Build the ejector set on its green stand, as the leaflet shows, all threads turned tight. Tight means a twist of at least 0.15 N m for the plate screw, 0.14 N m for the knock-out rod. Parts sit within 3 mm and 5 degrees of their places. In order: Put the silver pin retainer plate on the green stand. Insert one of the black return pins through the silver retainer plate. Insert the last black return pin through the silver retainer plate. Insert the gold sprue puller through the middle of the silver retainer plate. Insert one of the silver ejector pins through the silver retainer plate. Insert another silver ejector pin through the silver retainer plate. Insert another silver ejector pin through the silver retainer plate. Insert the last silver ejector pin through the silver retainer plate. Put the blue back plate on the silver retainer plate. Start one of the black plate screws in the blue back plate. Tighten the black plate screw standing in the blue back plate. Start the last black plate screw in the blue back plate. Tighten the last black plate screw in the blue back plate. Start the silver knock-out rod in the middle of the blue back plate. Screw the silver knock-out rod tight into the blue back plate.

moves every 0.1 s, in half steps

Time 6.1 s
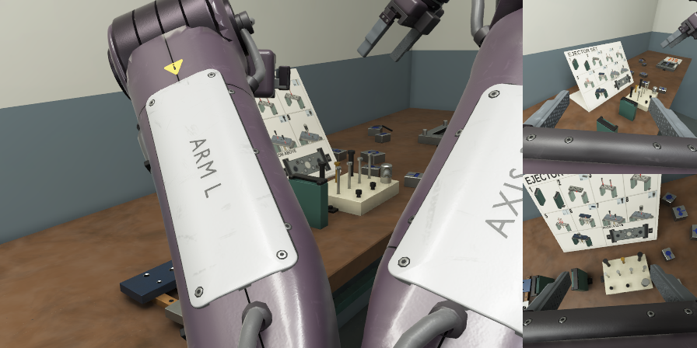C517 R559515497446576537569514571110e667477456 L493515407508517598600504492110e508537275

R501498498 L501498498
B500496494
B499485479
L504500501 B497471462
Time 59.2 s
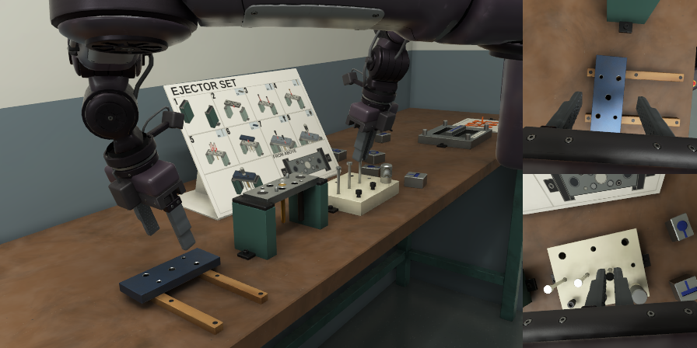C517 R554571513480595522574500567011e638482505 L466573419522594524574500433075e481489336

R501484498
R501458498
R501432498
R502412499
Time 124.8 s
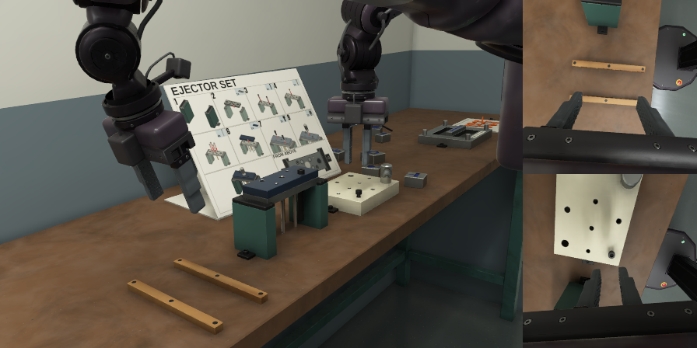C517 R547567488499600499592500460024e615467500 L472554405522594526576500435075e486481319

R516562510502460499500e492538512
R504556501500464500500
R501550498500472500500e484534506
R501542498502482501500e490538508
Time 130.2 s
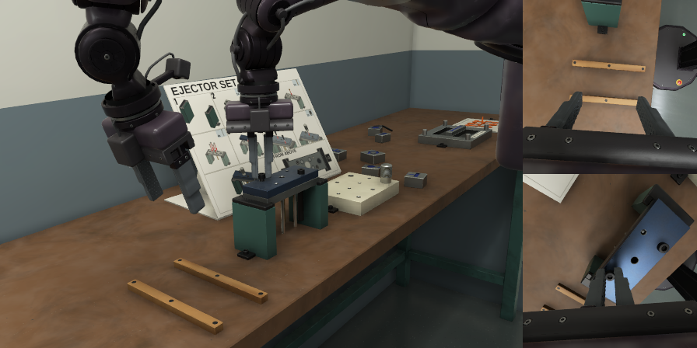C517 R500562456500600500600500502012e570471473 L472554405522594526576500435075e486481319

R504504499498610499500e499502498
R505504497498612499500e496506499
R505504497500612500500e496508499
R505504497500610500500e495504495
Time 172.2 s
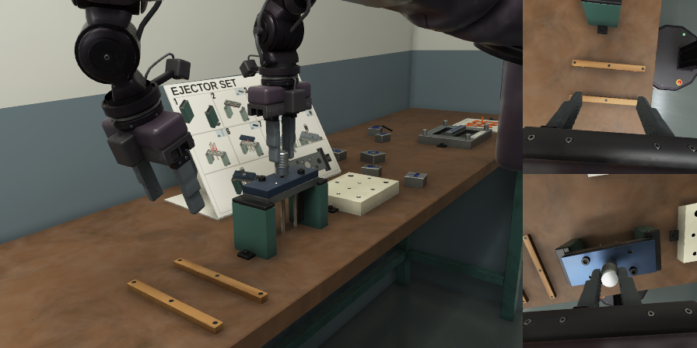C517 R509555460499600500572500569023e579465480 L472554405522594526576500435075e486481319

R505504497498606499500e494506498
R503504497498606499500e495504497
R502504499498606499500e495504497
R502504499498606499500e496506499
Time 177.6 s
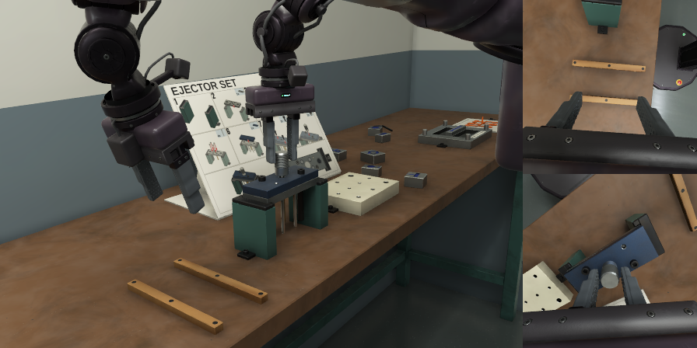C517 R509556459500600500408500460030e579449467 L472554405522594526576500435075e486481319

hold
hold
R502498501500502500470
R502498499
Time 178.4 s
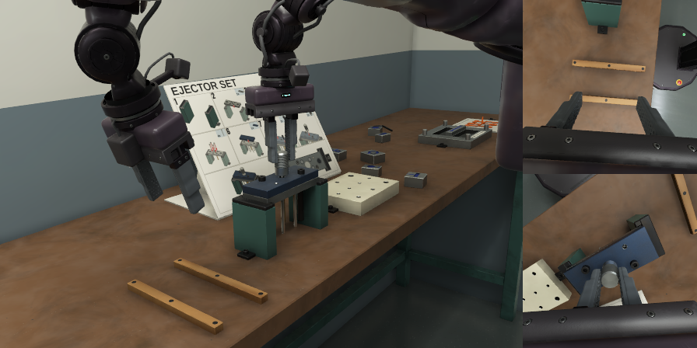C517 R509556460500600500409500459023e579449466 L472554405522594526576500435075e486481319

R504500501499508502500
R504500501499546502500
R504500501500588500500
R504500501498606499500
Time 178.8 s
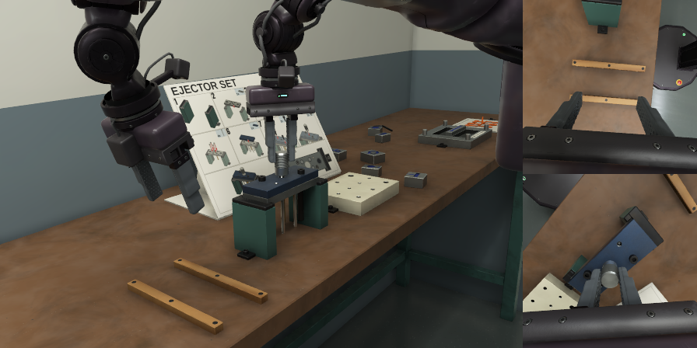C517 R509556460500600500400500492023e579451469 L471554405522594526576500435075e486481319

R504500499498610499500
R504500499500610500500
R504500499500610500500
R504500499500610500500
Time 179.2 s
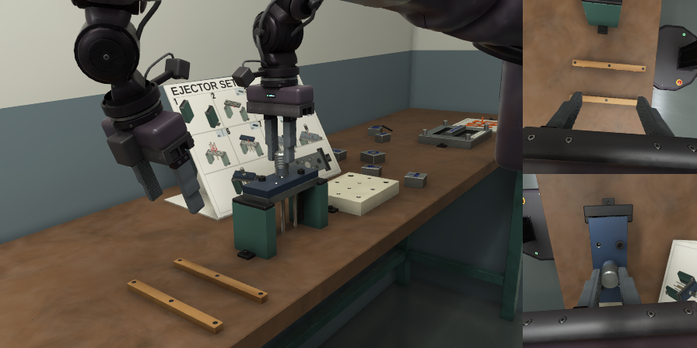C517 R509556460500600500427500569023e579457475 L471554405522594526576500435075e486481319

R504500499500610500500
R504500499498610499500
R504500499498610499500
R506500500500610500500e495524509
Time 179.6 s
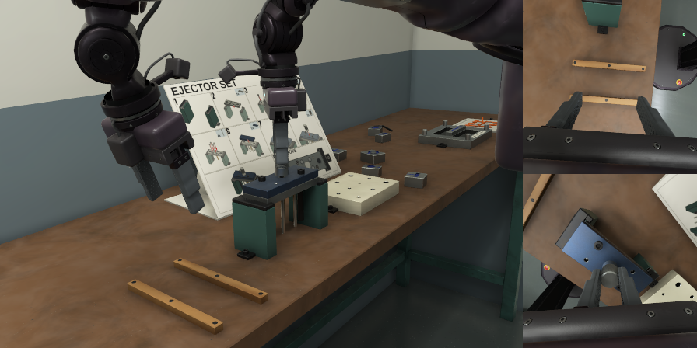C517 R509556460500600500502500600023e578464479 L472554405522594526576500435075e486481319

R506500500500610500500e497512503
R505500497498610499500e497502497
R505500497498610499500e495504497
R505500497500610500500e495502497
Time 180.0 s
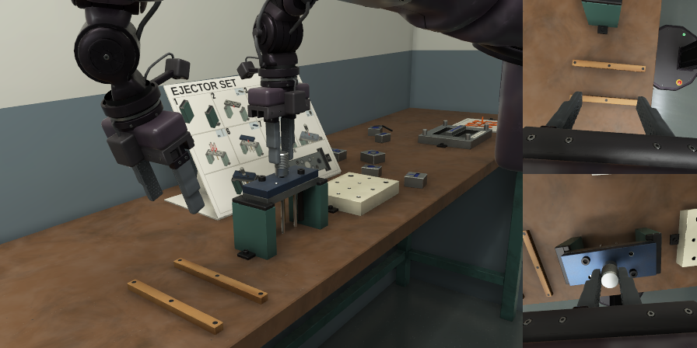C517 R509556460499600500568500573023e579465480 L472554405522594526576500435075e486481319

R505500497498610499500e494506498
R505500497498610499500e495504497
R505500497500610500500e495500495
R505500497500610500500e495504497
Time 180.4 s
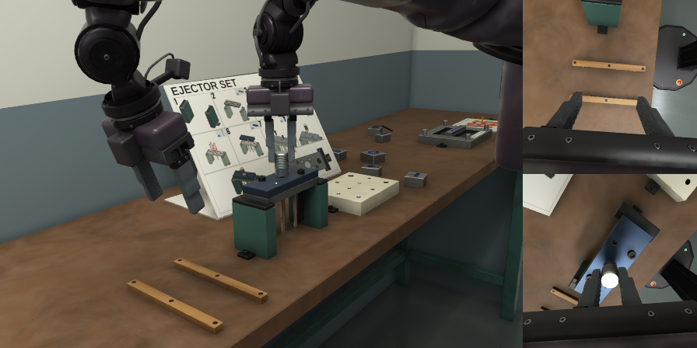C517 R509556460500600500599500487023e579465480 L472554405522594526576500435075e486481319

R505500497498610499500e495502497
R505500497498610499500e495504497
R503500497500610500500e495504497
R503500497498610499500e495502497
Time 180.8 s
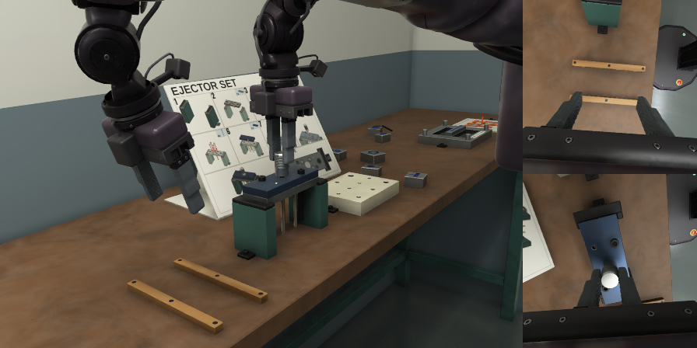C517 R509556460500600500566500425023e579465480 L472554405522594526576500435075e486481319

R502500499498610499500e493504496
R502500499500612500500e495504497
R502500499500612500500e496510501
R502500499498610499500
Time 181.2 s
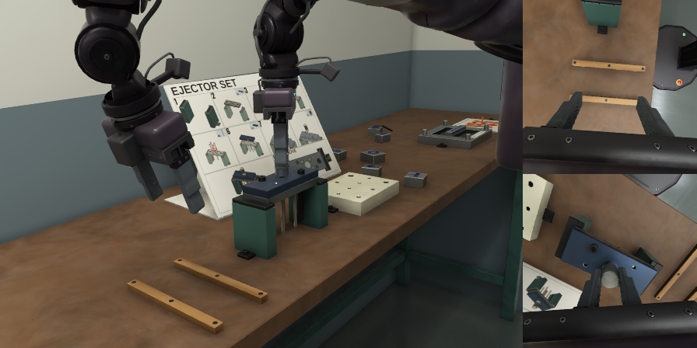C517 R509556460500600500477500403023e578466480 L472554405522594526576500435075e486481319

R502500499498602499500
R502500499500564500500e497516503
R502500499499524502500
hold
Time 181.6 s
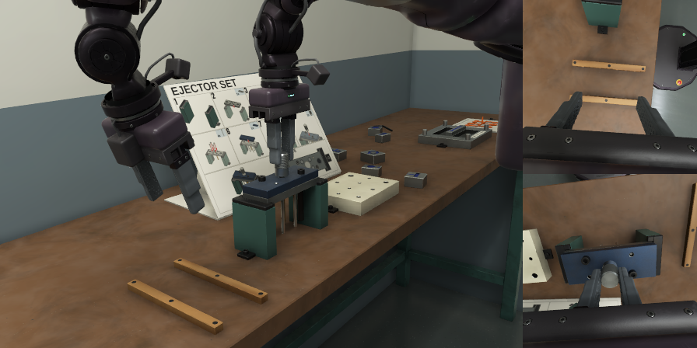C517 R509556460500600500433500425023e578469482 L472554405522594526576500435075e486481319

hold
R504500499500498500510
R502500499500498500507
hold
hold
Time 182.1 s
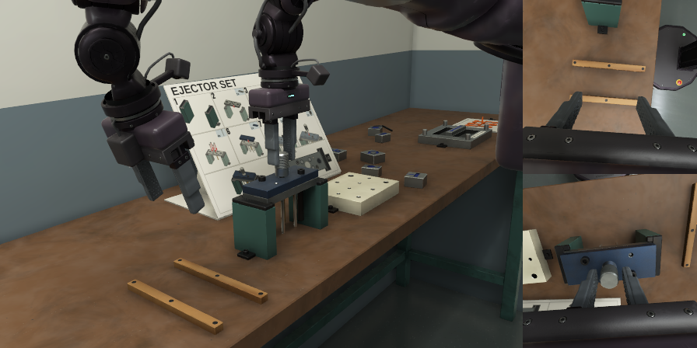C517 R509556459500600500434500425033e578469481 L472554405522594526576500435075e486481319

R504498501500492500500
R503498503499454502500
R504498501499412502500e499480489
R504498501500394500500
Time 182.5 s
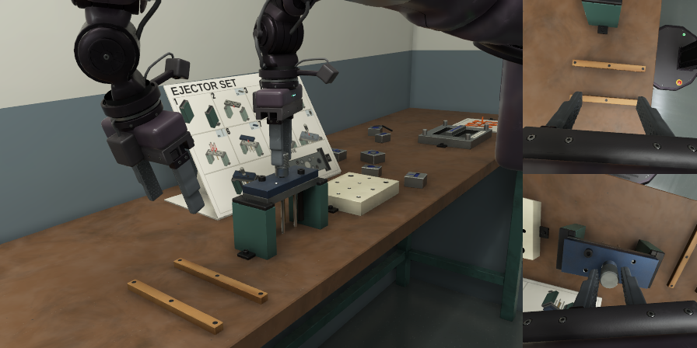C517 R509556460499600500473500404030e579467481 L472554405522594526576500435075e486481319

R504498499500390500500
R504498501500390500500e497474481
R502498501502390501500
R502498501501390502500
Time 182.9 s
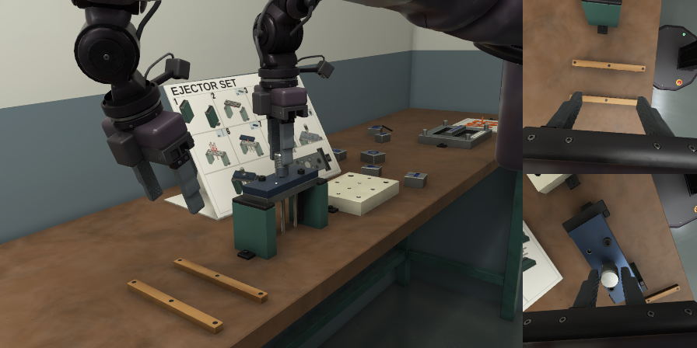C517 R509556460500600500553500415030e579461477 L472554405522594526576500435075e486481319

R504500499500390500500e498474479
R504500501500390500500
R504498501500390500500
R504498501499390502500
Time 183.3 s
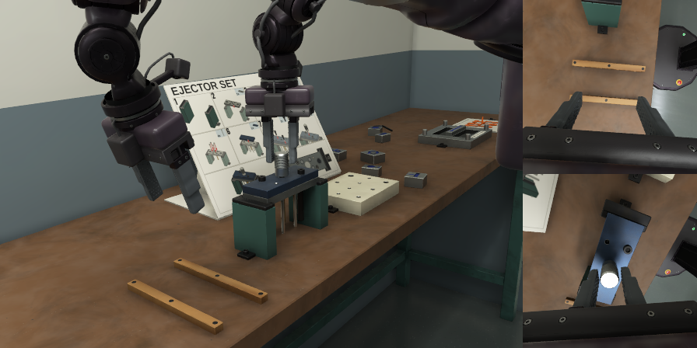C517 R509556460500600500599500483030e579455473 L472554405522594526576500435075e486481319

R502498501499390502500e498488485
R502498501502390501500e496500493
R504498501502390501500e494506498
R504500499500390500500e496504499
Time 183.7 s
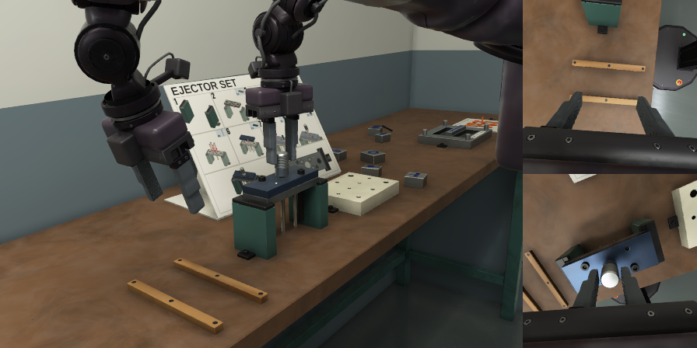C517 R509556460500600500579500562030e579453471 L472554405522594526576500435075e486481319

R504500501500390500500e497502497
R502498501499390502500e495502497
R502498499499390502500e496504499
R504498499500390500500e494504498
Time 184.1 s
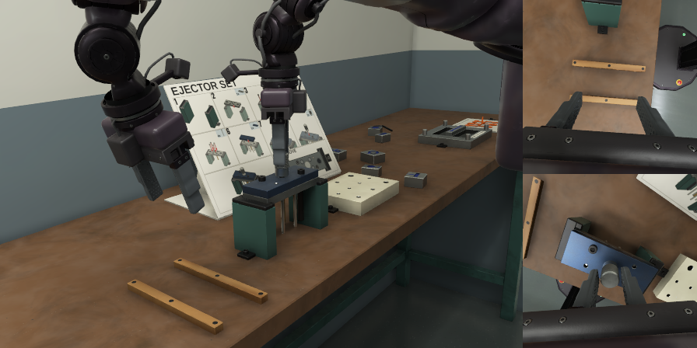C517 R509556460499600500507500600030e579453471 L472554405522594526576500435075e486481319

R504498501500390500500e493502494
R502500501500390500500e495502495
R502500499500390500500e495504497
R502498501499390502500e496504499
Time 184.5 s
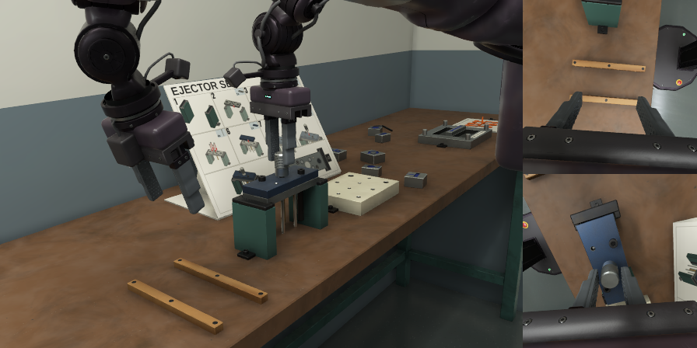C517 R509556460500600500431500572030e579453471 L472554405522594526576500435075e486481319

R504498501499388502500e497502497
R504498501502390501500e496504499
R504498499502390501500e494506498
R502498499500390500500
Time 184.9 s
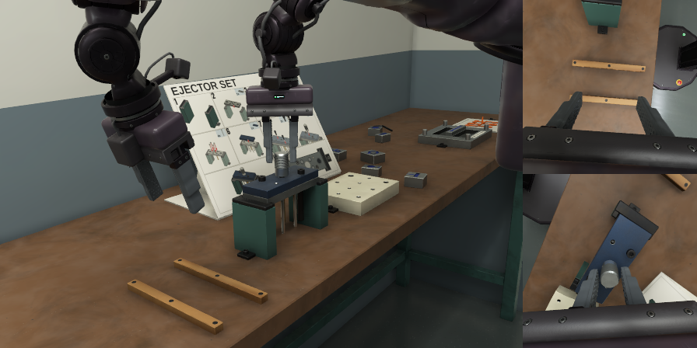C517 R509556460499600500400499497030e579453471 L472554405522594526576500435075e486481319

R502498501500396500500
R504498501500434500500
hold
hold
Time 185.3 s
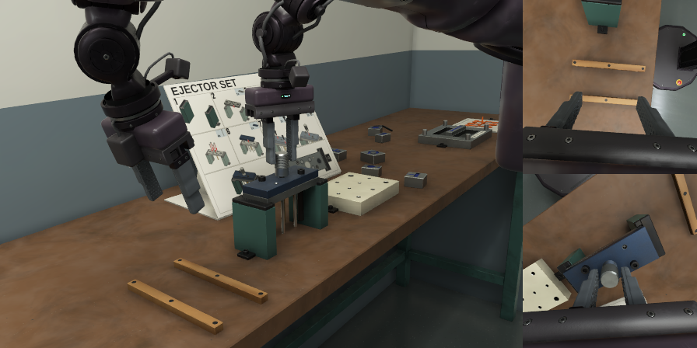C517 R509556460500600500409500459030e579450467 L472554405522594526576500435075e486481319

hold
R502500501500500500470
hold
hold
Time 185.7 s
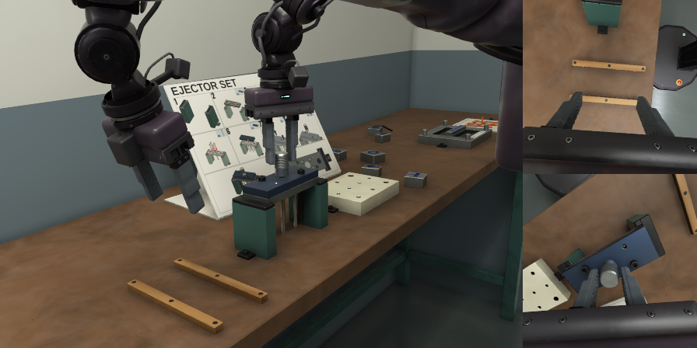C517 R509556460500600500409500458028e579450467 L472554405522594526576500435075e486481319

hold
hold
hold
R502498501499526502500
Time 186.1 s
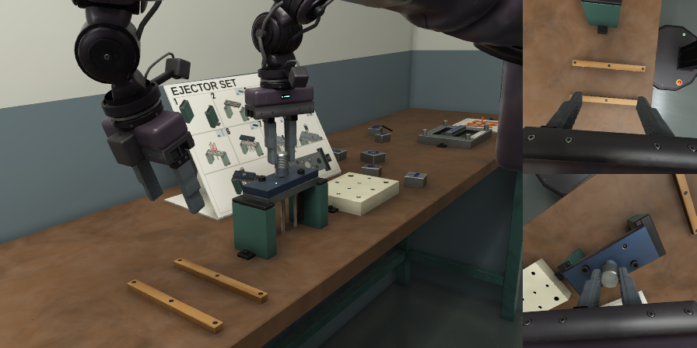C517 R509556460500600500408500461024e578450467 L472554405522594526576500435075e486481319

R502498501499570502500
R502498501499600502500
R502498501499608502500
R502498499500610500500
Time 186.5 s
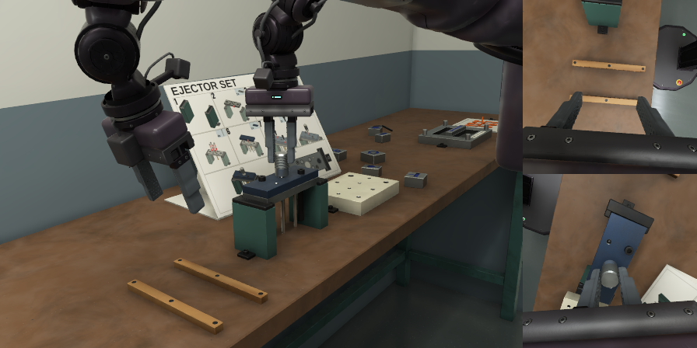C517 R509556460500600500406500533024e579455472 L472554405522594526576500435075e486481319

R502498501500610500500
R502498501499610502500
R502498501499612502500
R502498501500612500500
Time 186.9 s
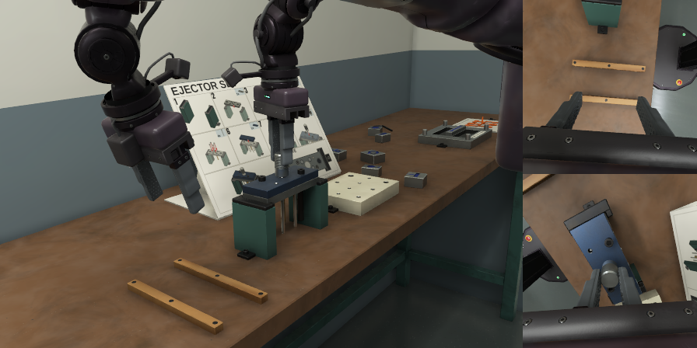C517 R509556460500600500462500592024e579461478 L472554405522594526576500435075e486481319

R502498501500610500500
R502498501500610500500e495524509
R502498501500610500500e496510501
R502498501500610500500e497502497
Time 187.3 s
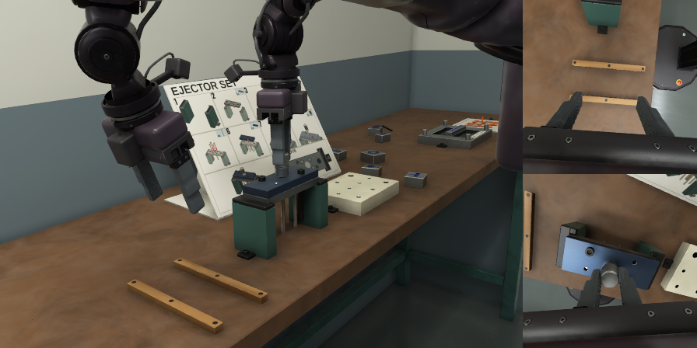C517 R509556460500600500543500590024e578466480 L472554405522594526576500435075e486481319

R502498501500610500500e497502497
R502498501500610500500e497500497
R502498501500610500500e496504499
R502498501500610500500e497500497
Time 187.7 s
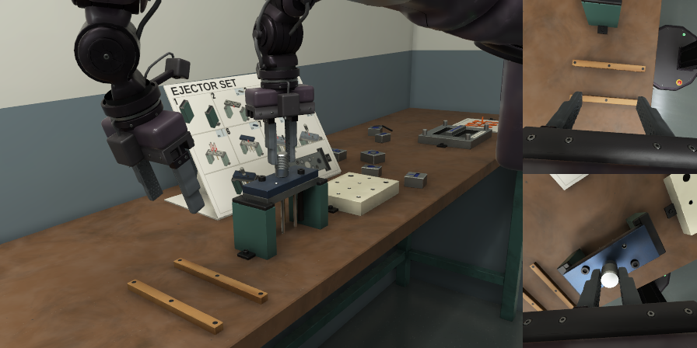C517 R509556460500600500592500539024e578466480 L472554405522594526576500435075e486481319

R502498501500610500500e497498495
R502498501500610500500e497502497
R502498501500610500500e497502497
R502498501500610500500e497502497
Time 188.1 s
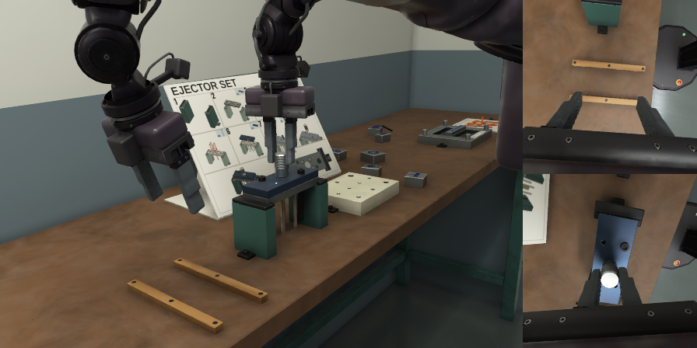C517 R509556460500600500586500448024e578466480 L472554405522594526576500435075e486481319

R504498501500610500500e497500497
R504498501500610500500e497500497
R504498501500610500500e497502497
R504498501500612500500e495500495
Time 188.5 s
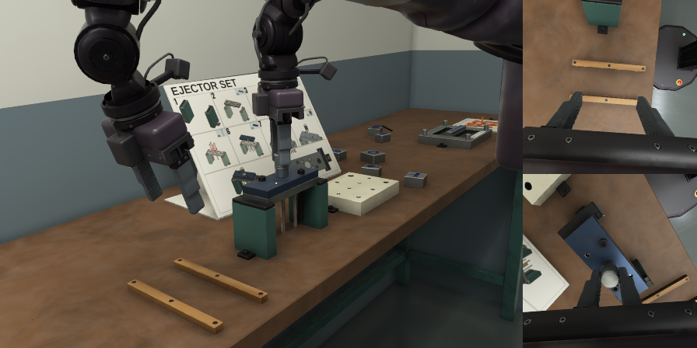C517 R509557460500600500529500404024e578466480 L471554405522594526576500435075e486481319

R504498501500610500500e496506499
R504498501500610500500e498516506
R504498501500610500500e496510501
R504498501500586500500
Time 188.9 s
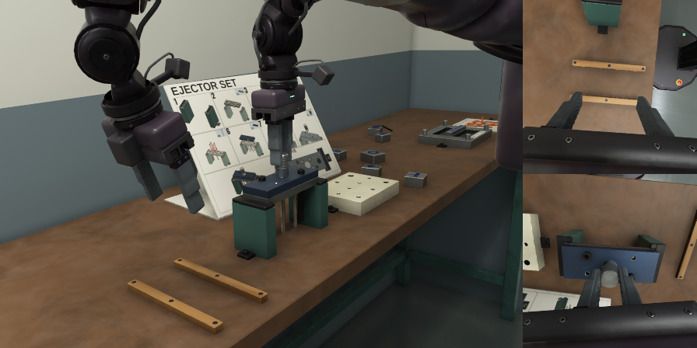C517 R509557460500600500442500419024e578467481 L472554405522594526576500435075e486481319

R504498501500542500500
hold
hold
R502498499499500502510
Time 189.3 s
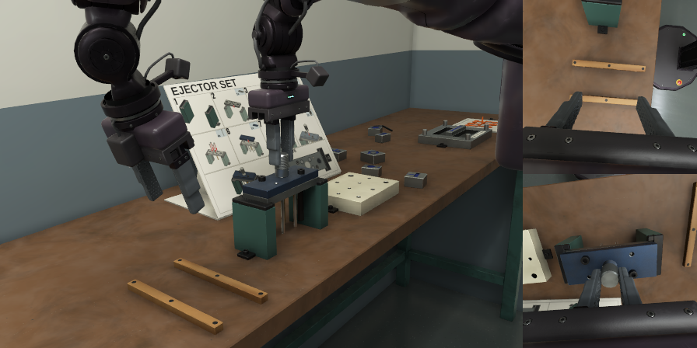C517 R509557460500600500434500425024e578468481 L472554405522594526576500435075e486481319

R502498499499500502507
hold
hold
R504498501500492500500e496494493
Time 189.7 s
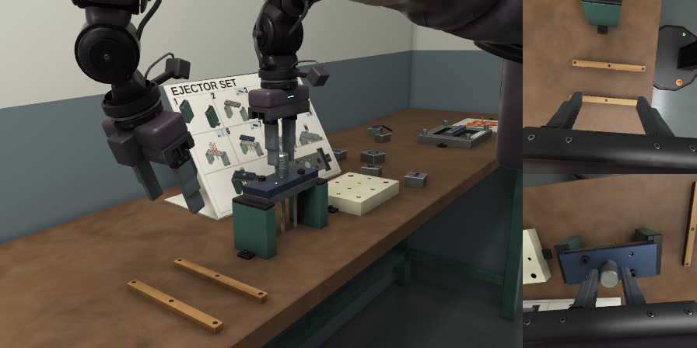C517 R509556460499600500434499425031e578468481 L472554405522594526576500435075e486481319

R504498501500454500500e495484486
R504498499500412500500
R504500499500392500500
R504498499500390500500e495474480
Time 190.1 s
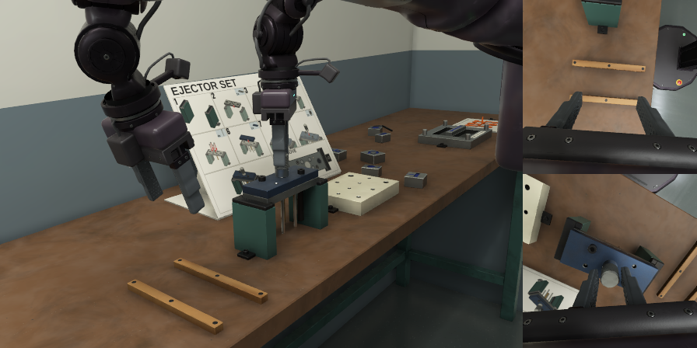C517 R509557460500600500483500401031e578464479 L472554405522594526576500435075e486481319

R504498501500390500500
R502498501499390502500
R502500499499390502500e496474476
R504498499502390501500
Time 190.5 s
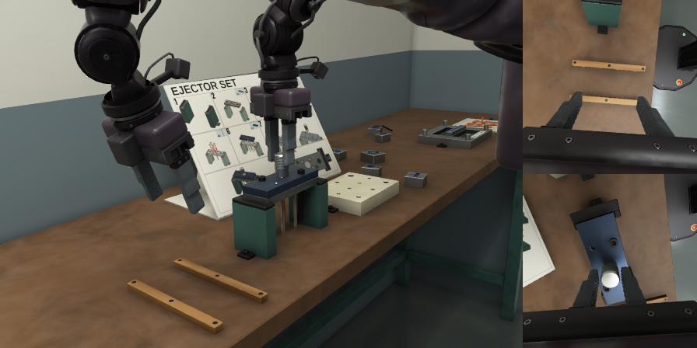C517 R509557460500600500570500428031e579457475 L472554405522594526576500435075e486481319

R504498501502390501500
R504498501500390500500e496488484
R504498501500390500500e496498493
R502500501499390502500e495502495
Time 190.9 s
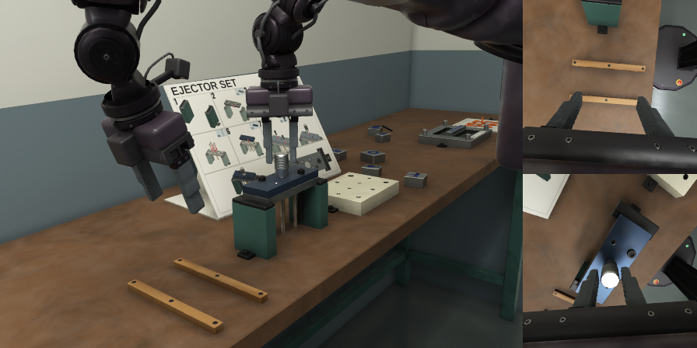C517 R509556460500600500600500504031e579454471 L472554405522594526576500435075e486481319

R502500501499390502500e495502495
R504498499500390500500e495504497
R504498499502390501500e494504498
R502498499499390502500e495502497
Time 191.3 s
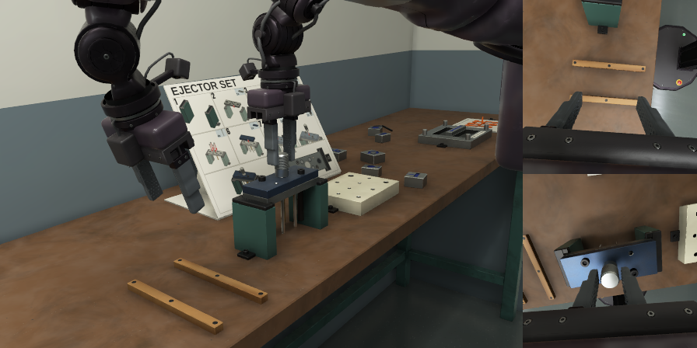C517 R509556460500600500564500576031e579453471 L472554405522594526576500435075e486481319

R502498501500390500500e495502497
R504498501500390500500e494506498
R504500499499390502500e496504499
R504500501499390502500e498506501
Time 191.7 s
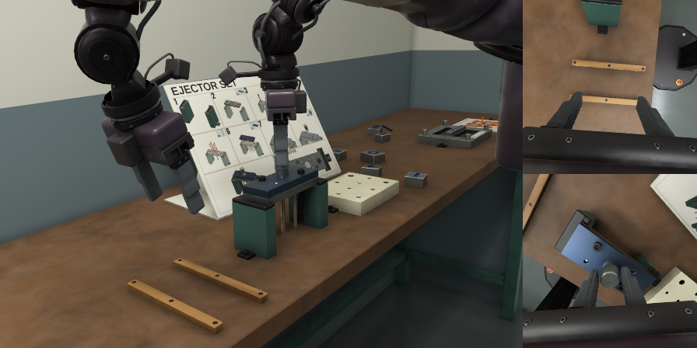C517 R509557460500600499497501600031e579453471 L472554405522594526576500435075e486481319

R504498501502388501500e494506498
R504498499500390500500e495504497
R502498499500390500500e495504497
R502498501500390500500e494504498
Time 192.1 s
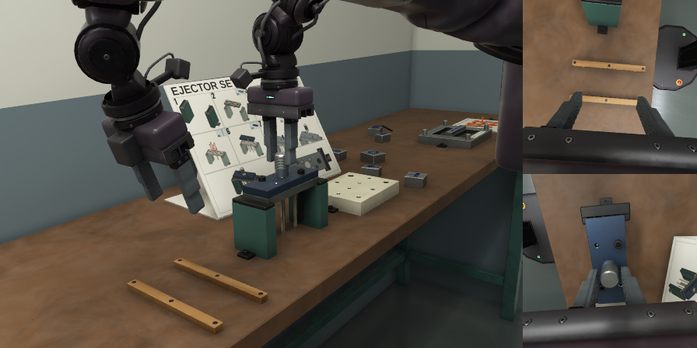C517 R509556460500600500424500565031e579453471 L472554405522594526576500435075e486481319

R502500501500388500500e495502497
R504500501499388502500e495500495
R504498499499390502500
R504498499500398500500
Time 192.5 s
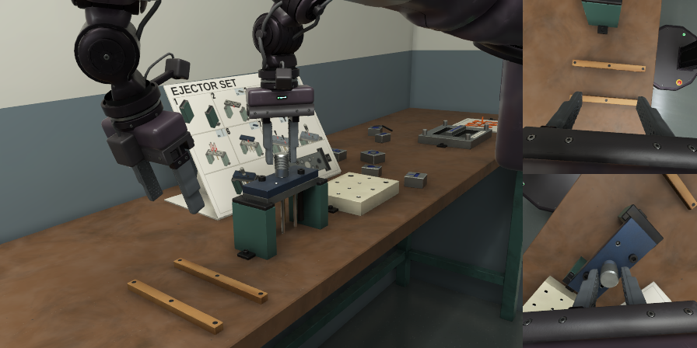C517 R509557460499600499403499477031e579452470 L472554405522594526576500435075e486481319

R504498501502436501500
R504498501500478500500
hold
hold
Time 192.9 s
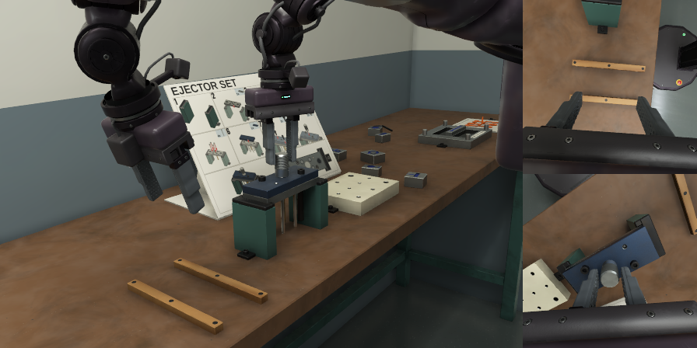C517 R509556460500600500409500459031e579450467 L472554405522594526576500435075e486481319

R504500501500500500469
R502498499
R502498499
hold
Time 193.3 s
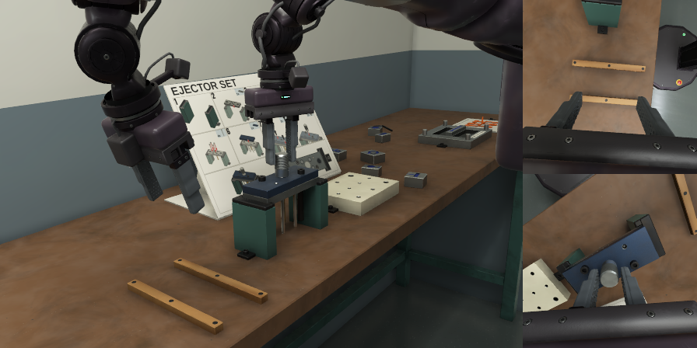C517 R509556460500600500409500458025e578450467 L472554405522594526576500435075e486481319

hold
hold
R502498501499508502500
R502500501499548502500
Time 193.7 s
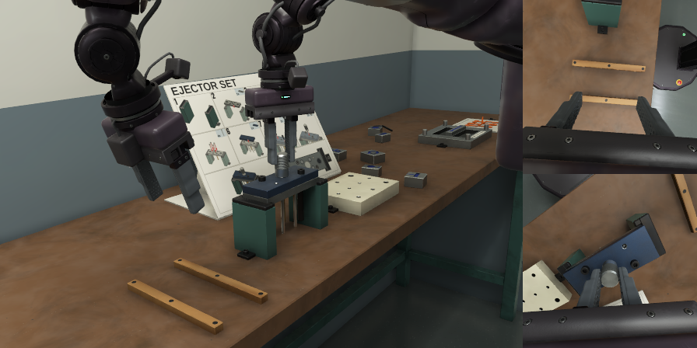C517 R509556460500600500406500465024e579450467 L472554405522594526576500435075e486481319

R502500501500588500500
R502500501500606500500
R502500499500610500500
R502500499500612500500
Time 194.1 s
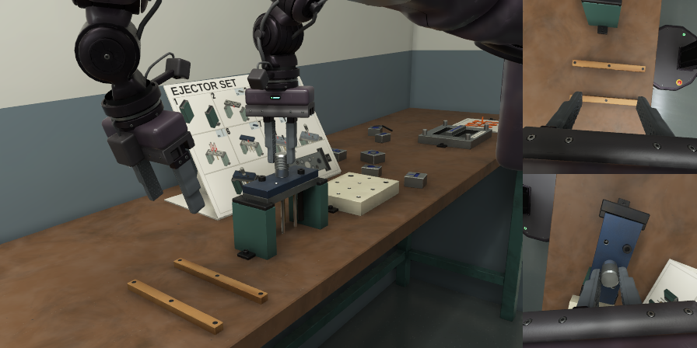C517 R509556460500600500410500543024e579455473 L472554405522594526576500435075e486481319

R502500501500612500500
R502500501500610500500
R502500501500610500500
R502500501500610500500
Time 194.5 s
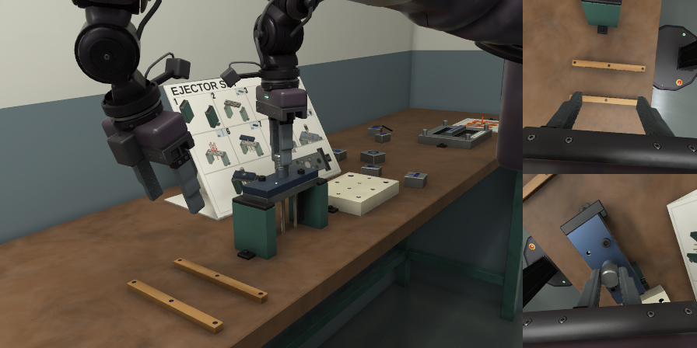C517 R509557460500600500461500592024e578462478 L472554405522594526576500435075e486481319

R502500501500610500500
R502500501500610500500e495518505
R502500501500610500500e494508498
R502500501500610500500e497502497
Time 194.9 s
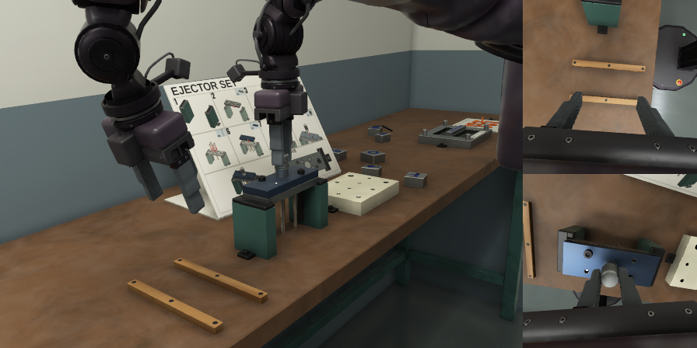C517 R509557460500600500552500586024e578466480 L472554405522594526576500435075e486481319

R502500501500610500500e497504497
R502500501500610500500e497502497
R502500501500610500500e497500497
R502500501500610500500e496504499
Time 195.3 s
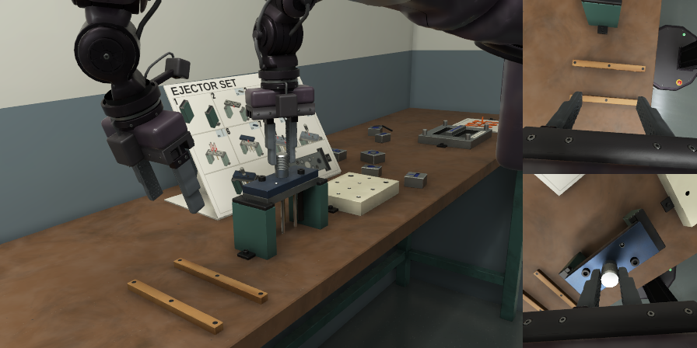C517 R509557460500600500598500519024e578466480 L472554405522594526576500435075e486481319

R502500501500610500500e497502497
R502500501500612500500e497502497
R502500501499612502500e497502497
R502500501499610502500e499500498
